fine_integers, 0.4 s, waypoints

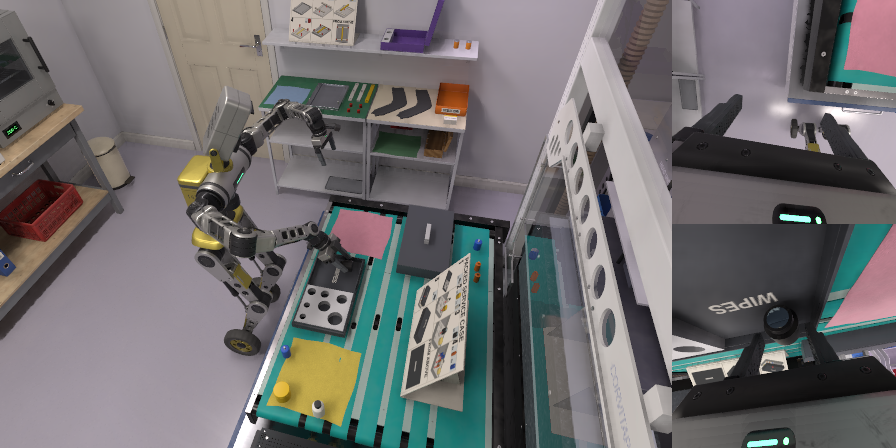R 586 -182 49, 67 -1 -74, 2 100 0, 58. L 405 320 181, 26 1 -97, -16 -99 -5, 110. Base. Camera 826 -1231 1370, -18 68 -71, 98 21 -4
58594,-18227,4875,185,24072,-107,5756,40463,32014,18107,-30757,2650,-4079,11000,0,0,0

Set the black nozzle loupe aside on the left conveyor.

58581,-18177,3125,187,24074,-99,5756,40455,32029,18098,-30756,2649,-4079,11000,-25,4,-1
